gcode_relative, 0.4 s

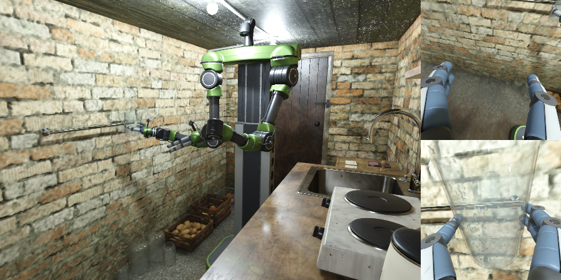R 234 -750 1134, 8 -96 25, -100 -7 2, 101, tips 0 -59 145, 12 60 147, -12 59 147. L 535 -169 1095, 21 -89 -41, -98 -21 -3, 126, tips 0 75 146, 12 -74 147, -12 -74 146. Camera 1546 558 1326, -87 -47 -16, -47 88 -1

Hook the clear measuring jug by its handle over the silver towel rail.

T1 G91 G1 X0.8 Y-10.0 Z-30.6 A-4.6 B-0.1 C0.4 S86.3
T2 G91 G1 X0.0 Y0.0 Z0.0 A0.0 B0.0 C0.0 S125.8
